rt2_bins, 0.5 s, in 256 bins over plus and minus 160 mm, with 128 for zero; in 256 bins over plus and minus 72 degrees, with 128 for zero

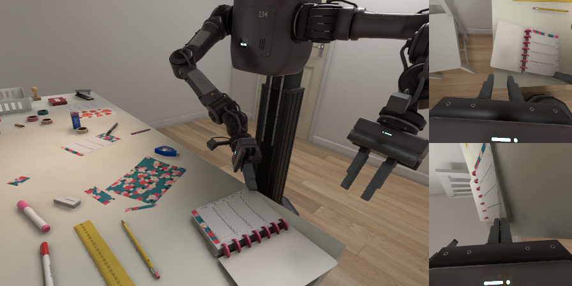R 453 314 34, 44 74 -50, -26 -43 -86, 1. L 440 539 149, 49 -10 -87, -12 -99 5, 27. Camera 897 636 403, -62 -66 -42, -74 67 5

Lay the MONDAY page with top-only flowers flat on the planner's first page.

0 127 127 128 128 128 128 224 128 128 128 128 128 128 192
